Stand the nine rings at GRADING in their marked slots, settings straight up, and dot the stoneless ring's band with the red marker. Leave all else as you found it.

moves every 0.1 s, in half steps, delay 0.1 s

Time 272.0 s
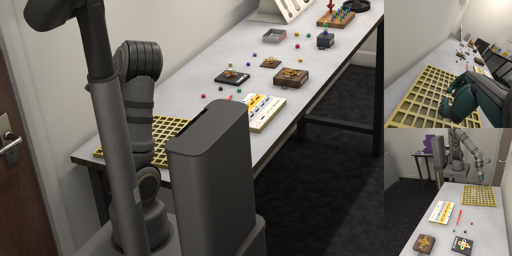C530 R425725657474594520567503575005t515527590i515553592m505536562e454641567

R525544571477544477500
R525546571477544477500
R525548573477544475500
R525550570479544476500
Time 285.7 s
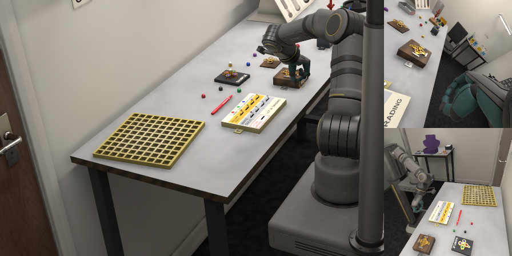C530 R556729696498600500581501559000t515531591i516544591m506537554e575655615

R368508442479496539500
R365508438479496541500
R363508438479496541500
R363508436479496541500
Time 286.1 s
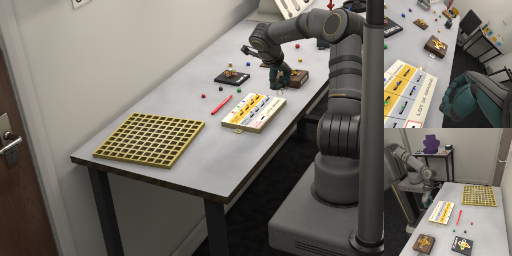C530 R537730687480598490578522559000t515531591i516544591m506537554e574655615

R361510438477496541500
R361510438477496541500
R363510438477498541500
R370508441479498539500
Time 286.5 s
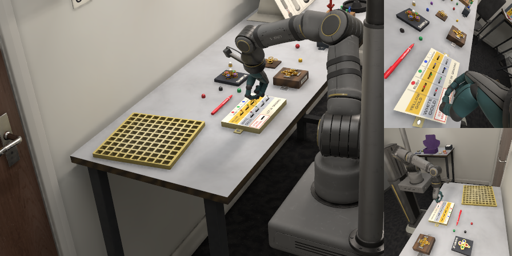C530 R516731677461590479570544557000t515531591i516544591m506537554e572657618

R381508446482498536500
R402506456486498530500
R423506467489498524500
R451504478492498515500
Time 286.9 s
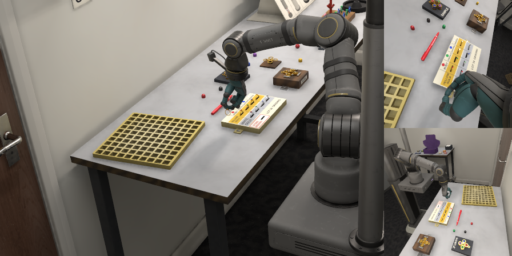C530 R497732669445578470559561552000t515531591i516544591m506537554e569660621

hold
Ri500497499
hold
hold
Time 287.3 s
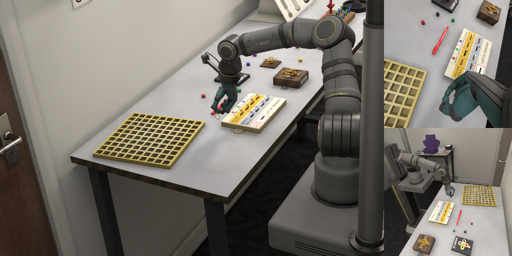C530 R491733666441574467555567550000t515531591i516544592m506537554e568662623

hold
Rt501503499i501498499m500500501
Rm500500502
hold
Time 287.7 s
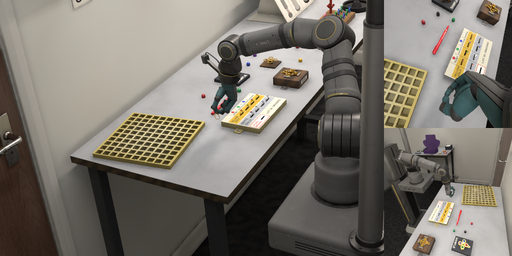C530 R491733666441573467555567550000t515531591i516544592m506537554e568662623

Rt500502498m500500502
hold
hold
R517500506514498502500
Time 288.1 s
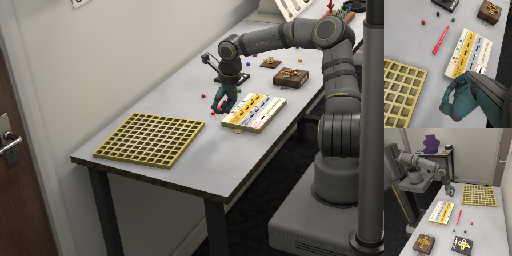C530 R491733666441573467555567550000t515531590i517544592m506537556e568662623

R536502512527494505500
R552502516541492507500
R560504517547490508500
R563504518549490508500
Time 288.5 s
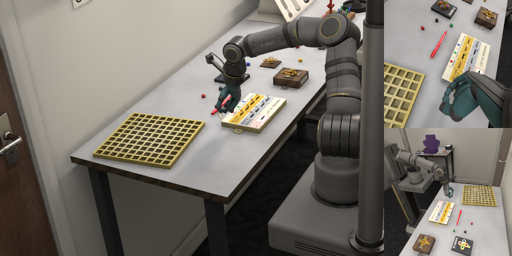C530 R494733667440575473552562558000t515531590i517544592m506537557e572659620

R565506518549490508500
R565506518549490508500e522452435
R564506516549490508500e506452433
R560506515547490506500
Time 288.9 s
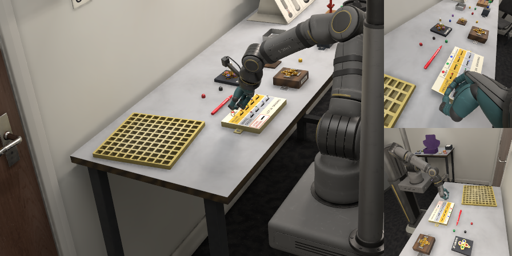C530 R505734671437577492546545576000t515531590i517544592m506537557e578650608

R556504515543492507500e469456441
R552508512537492506500i500498498e475468457
R547508508533490506500e509490479
R545510507531490504500e557516501
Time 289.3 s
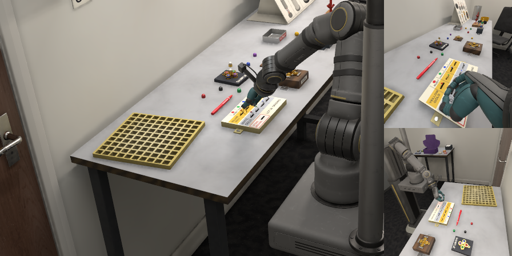C530 R513735674435575506542529586000t515531590i516544592m506537557e575645601

R545512509535490506500e603546520
R548516514541490507500e639580529
R544518517543490509500
R536520516539492509500
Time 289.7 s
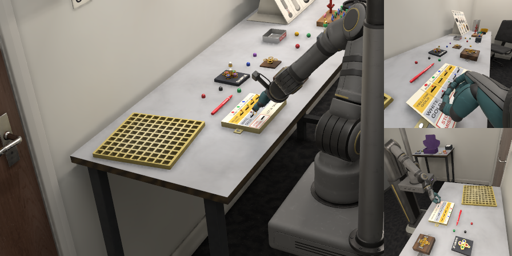C530 R520737675433573515537516592000t515531590i516545592m506537557e586649603

R524518511529494508500t501503499
R513514506
hold
R500504502504500500500i500497498
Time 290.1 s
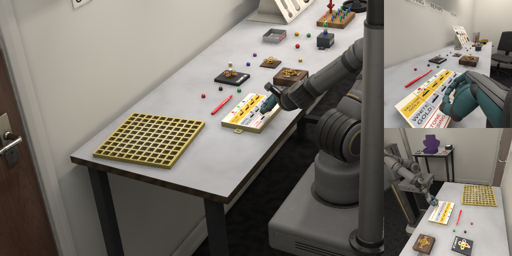C530 R525740678429566524533501594000t515532590i516545592m506537557e602662606

hold
hold
hold
hold
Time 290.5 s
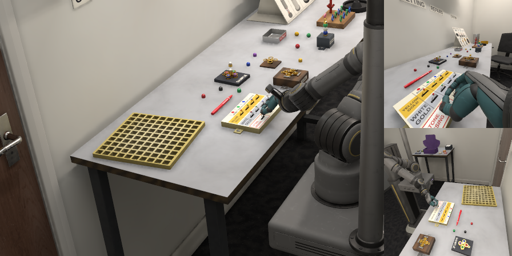C530 R525740678429566525533500594000t515532590i516545592m506537557e603664607

hold
Rm500500499
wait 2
R500502500i501496498m500500499
R502506500
R502508500
R500510500
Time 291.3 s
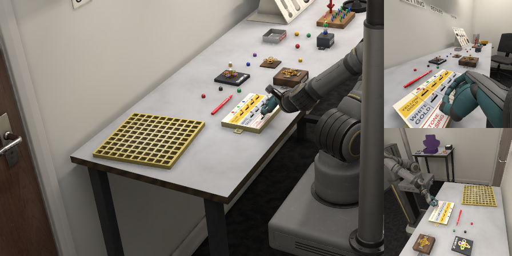C530 R525741678429566525533500594000t515531590i516544592m506537555e603664607

R498510502
R498512502
R498512502
R500512500
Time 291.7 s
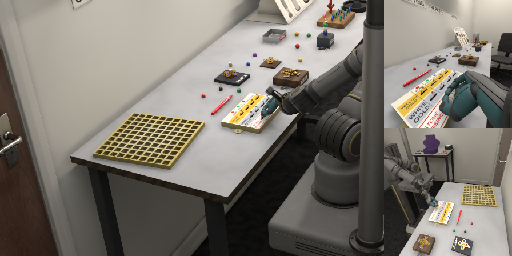C530 R525742678429566525533500594000t515531590i516544592m506537555e603665608

R498510500
hold
R498502500
hold
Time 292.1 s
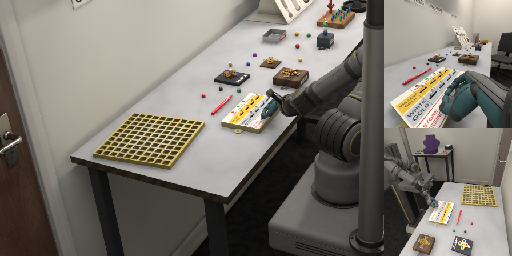C530 R525744678429566525533500594000t515531590i516544592m506537555e604667609

hold
hold
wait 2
Rt500502499i500498499
Rt499500500i500499500
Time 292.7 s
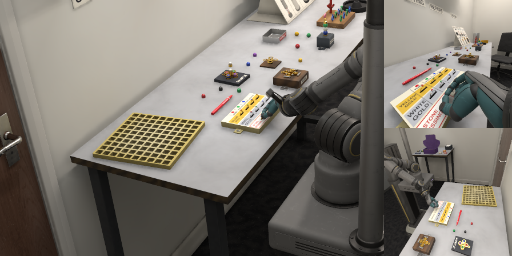C530 R525744678429566525533500594000t515531590i516544592m506537555e604667609

Rt500499500i500501500
Rt500498500i500502500
Rt501497500i500503500
Rt500495500i499507500m500499503
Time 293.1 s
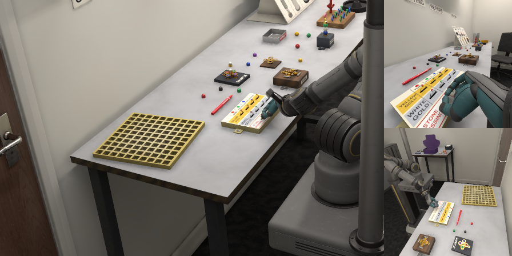C530 R525744678429566525533500594000t515530590i516545592m506537555e604667609

Rt500497500m500499505
hold
Rm500500504
hold
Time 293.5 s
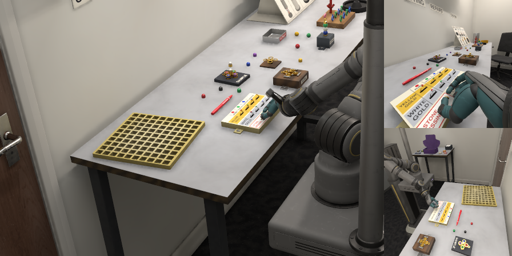C530 R525744678429566525533500594005t515527590i515552592m506536559e604667609

hold
hold
Rm500500501
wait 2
R504496500
R510488497498500500500
R507474493494502499500
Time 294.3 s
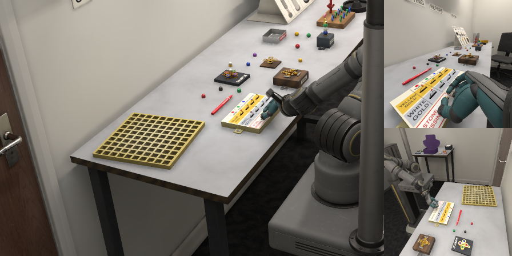C530 R526743678429566525533500594005t515526590i515552592m506536562e604666608

R499462492488502497500
R487456490481504496500
R477456491479504496500
R475462493481504496500
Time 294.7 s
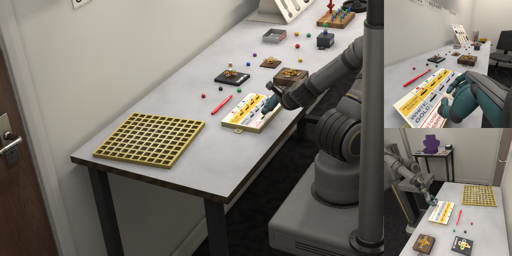C530 R526739677430568522534505594005t515526590i515552592m506536562e600659605

R477468495486504498500
R484480498490502499500
R490488499
hold
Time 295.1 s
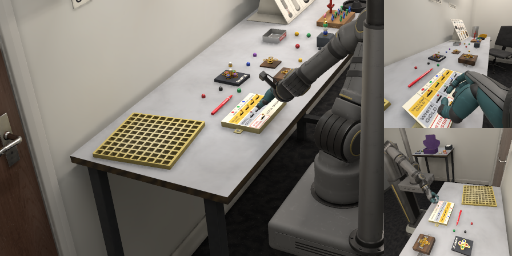C530 R523734675431570518536512592005t515526590i515552592m506536562e590650600

R498498500
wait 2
Rt500500501i500501502
Rt500494507i498508508
Rt500484513i497522513
Rt500469512i498531510
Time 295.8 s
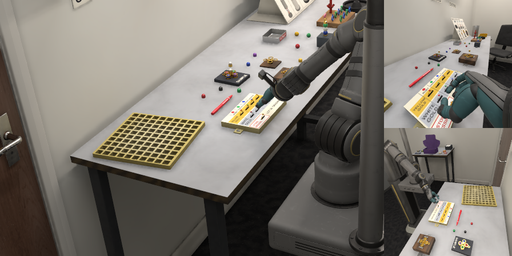C530 R522734675431570517536513592008t515525593i515555595m506536562e589649600

Rt499471506i500526503
Rt498480501
Rt498491498i501505498
Rt499496499i500503499
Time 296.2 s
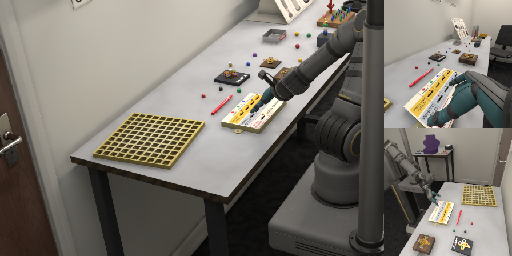C530 R522734675431570517536513592055t514494604i513586605m506536562e589649600

hold
hold
hold
R504500514503486496500t500502501i500498501
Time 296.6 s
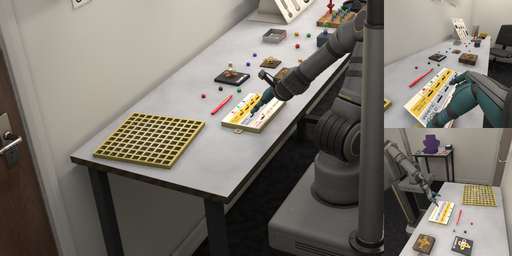C530 R522734675431570517536513592060t513489603i513588604m506536562e589649600

R507502527507472489500t500507501i500492501
R511502541508460485500t500512501i500488501
R514502545510454483500t500512501i500488500
R514502547510452483500i500489500
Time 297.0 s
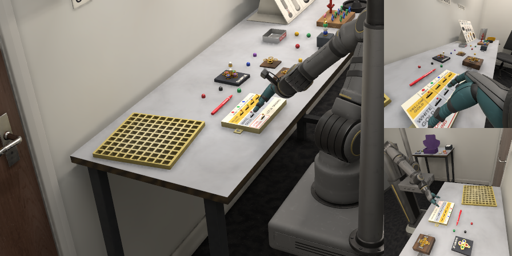C530 R524734679433573511524508597048t513497604i513578606m506536562e590650601

R516502546512452482500t500506499i500488500
R516502548512452482500t500503498i500488500
R516504546512450480500t500507499i500488500
R514504547510450481500t500509500i500488500
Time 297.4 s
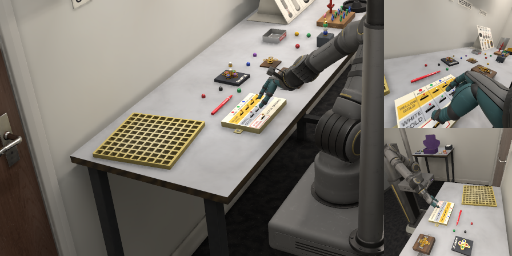C530 R526734685438579499500501600031t513506605i513563605m506536562e592654605

R514504547510450481500t500511500i500495500
R514502547510452483500t500511500i500495500
R514502547512452482500t500511500
R514502547512452482500t499500500
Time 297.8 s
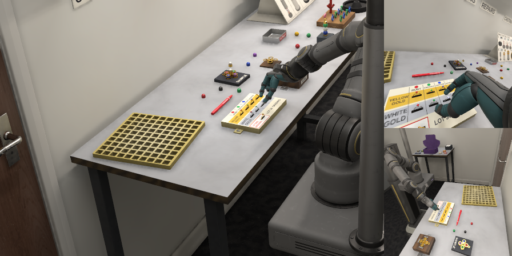C530 R528735692448585488474497597015t513518605i513555606m506536562e592659611

R514504547512452482500t500504499i501493498m500500499
R514502545512452482500t500504500i500499500m499500500
R514504545510452483500t500504499i500498499
R512502545512450480500t500506499i500496499m500500498
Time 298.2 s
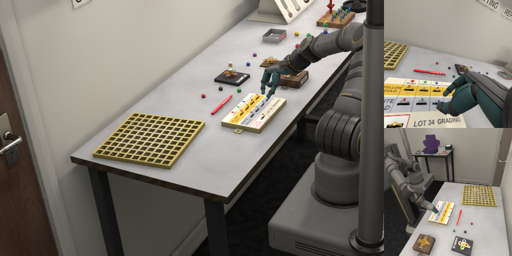C530 R531736699459590482450495587008t513523604i513551605m505536562e592666618

R512504545512450480500t500501500i500501500m500500501
R512502545512450480500t500503500i500499500m501500500
R513504543510452483500t499499501i499504501m500500501
R511502543510452483500t499500501
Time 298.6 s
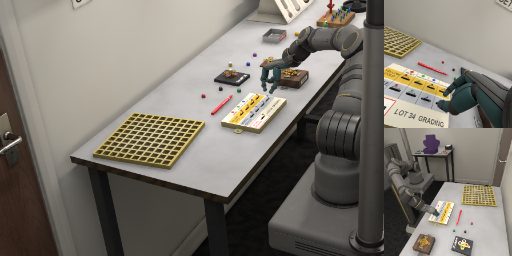C530 R533736705473594479429496571004t513526604i513550605m506536562e587674625

R511504539510456483500
R508502529508468487500
Ri500501500
hold
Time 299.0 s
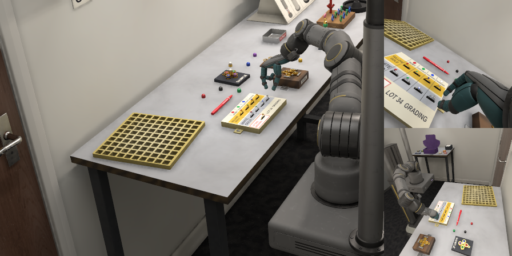C530 R535737711486597479416499554006t512526605i513552605m505536562e578684632

hold
hold
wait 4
R488502487504498498500
R479506474507498495500
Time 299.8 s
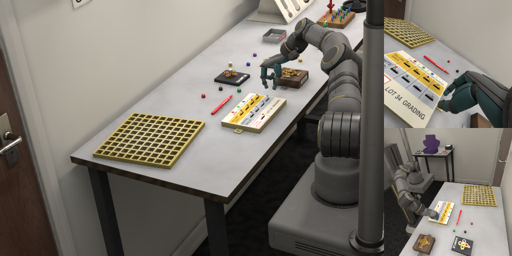C530 R535737712487597479415500552006t512526605i513552605m505536562e576686633

R476516469509498493500
R483524474
R490528483
R495526493
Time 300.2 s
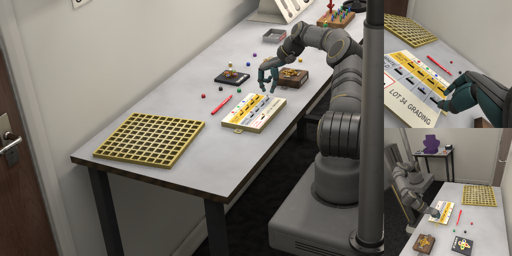C530 R533739708490598483414500552006t512526605i513552605m505536562e580681630

hold
hold
hold
hold
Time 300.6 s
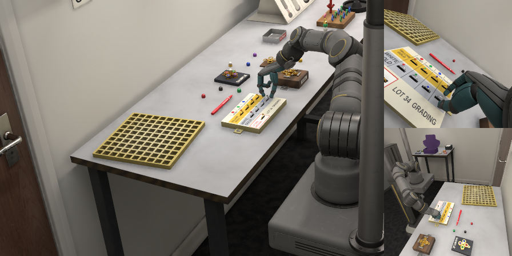C530 R532742707490598483414500551006t512526605i513552605m505536562e580681630

hold
Rt500507499i500496500
hold
Rt500507499i500495500
Rt501505500i501495500
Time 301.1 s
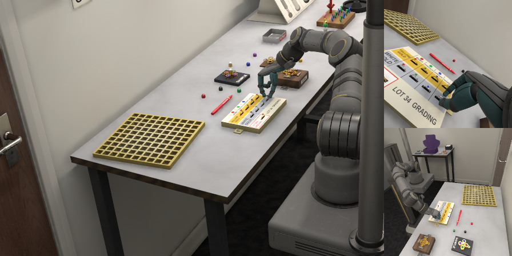C530 R532742707490598483414500551000t512531604i513549605m505536562e580681630

Rt500499500i500495500
Rt501500500i500498500
Rt500501499i500499499m500500499
hold
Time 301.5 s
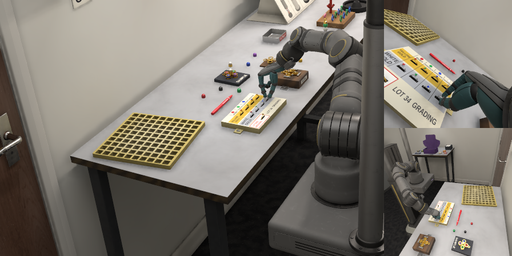C530 R532742707490598483414500551000t513531605i513546606m505536562e580681630

hold
hold
Rm500500499
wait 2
R496498497513500492500
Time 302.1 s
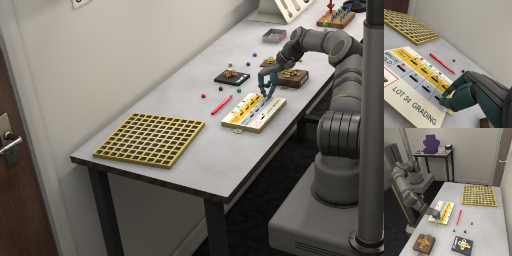C530 R532742707490598483414500551000t513532604i513547605m505537561e580681630

R493496495526500485500
R493496491536500479500
R493496489541500475500
R492498487541500475500
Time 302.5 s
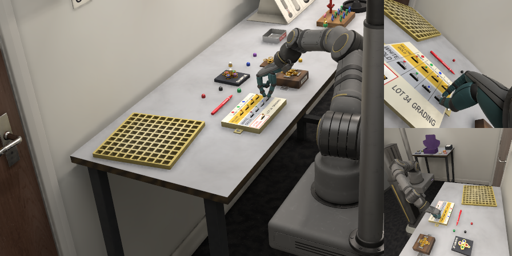C530 R532742707497600495414500552000t513532604i513547605m505537561e582676628

R493500489539500475500
R495500491530500482500
hold
hold
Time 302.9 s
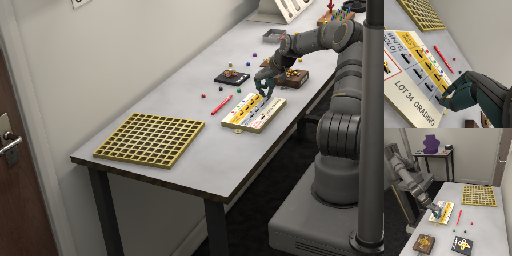C530 R531742706508599514414500552000t513532604i513547605m505537561e581666623

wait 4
Rt500501500
Rt500499500i500501500
Rt500498500i500502500
Rt500497500i500503500
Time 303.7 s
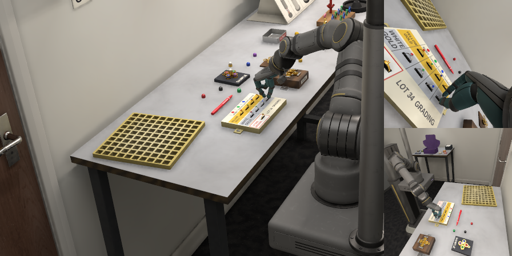C530 R531742706509598517414500551000t513532604i513547605m505537561e581665622

Rt500497500i499503500
Rt500496500i499504500m500500501
hold
Rm500500501
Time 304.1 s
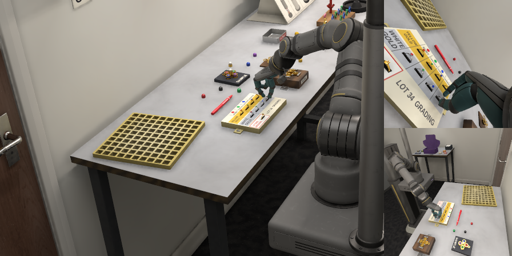C530 R531742706509598516414500551004t512528604i513551605m505537561e581665622

Rm500500501
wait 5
R493488495500504500500
R482476488500508500500
R454474484497518504500
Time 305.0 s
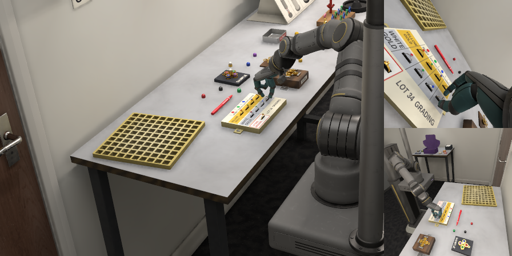C530 R531741706510598516415500552006t512526604i513552605m505537562e581664622

R421480483493524507500
R391488499487518510500
R371494518483504510500
R367496536481492510500
